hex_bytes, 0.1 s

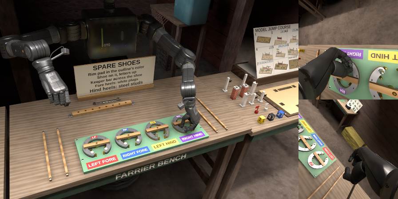R -301 619 789, 1 100 0, 70 0 -72, 10, tips 17 29 106, 17 65 108, 7 43 74, -10 40 66, -22 39 59. L 250 866 969, -33 93 18, -82 -38 43, 6, tips 15 -36 124, 24 -59 125, 6 -55 124, -10 -41 57, -21 -41 52. Base. Camera 920, 4 59 81, 100 -7 0

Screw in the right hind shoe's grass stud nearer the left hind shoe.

8057FF7FD800800800E658008008008008008008008008008008008008008008008037FC8047F56F9A87FFF800800800800800800800800800800800800800800800800800800
